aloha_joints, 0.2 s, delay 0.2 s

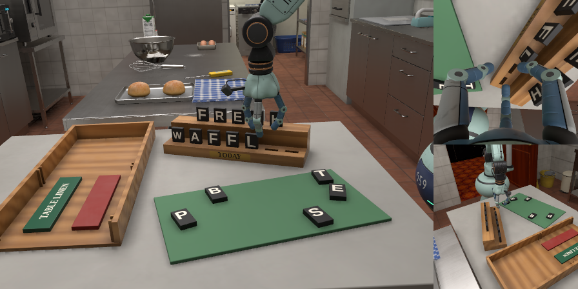R joints 20 30 104 -4 42 93, 454 -184 111, -3 -7 -100, -33 -94 8, 48, tips 0 -32 146, 28 16 147, -27 16 146. Torso joints 311. Base. Camera 596 841 481, -2 -93 -37, -100 4 -4
[0.341, 0.524, 1.808, -0.074, 0.735, 1.626, 0.34, 0.000, -0.032, 0.146, 0.028, 0.016, 0.147, -0.027, 0.016, 0.146, 0.311, 0.000, 0.000, 0.000]

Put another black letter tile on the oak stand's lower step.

[0.367, 0.401, 2.128, 0.416, 0.607, 1.142, 0.34, 0.000, -0.032, 0.146, 0.028, 0.016, 0.146, -0.027, 0.016, 0.147, 0.311, 0.000, 0.000, 0.000]
